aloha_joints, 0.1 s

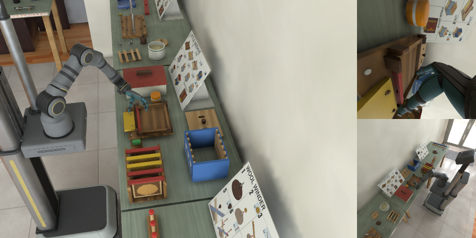R joints -43 49 3 100 107 -68 -98, 447 151 75, -2 -79 -62, 100 -3 0, 81, tips 12 -10 103, 17 86 105, 3 85 105. Torso joints 585. Base. Camera 437 -1285 1350, 12 72 -69, 99 -16 0
[-0.751, 0.863, 0.056, 1.739, 1.871, -1.195, -1.709, 1.00, 0.012, -0.010, 0.103, 0.017, 0.086, 0.105, 0.003, 0.085, 0.105, 0.585, 0.000, 0.000, 0.000]

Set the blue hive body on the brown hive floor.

[-0.751, 0.863, 0.056, 1.739, 1.871, -1.195, -1.709, 1.00, 0.013, -0.011, 0.103, 0.017, 0.089, 0.104, 0.004, 0.089, 0.105, 0.585, 0.000, 0.000, 0.000]
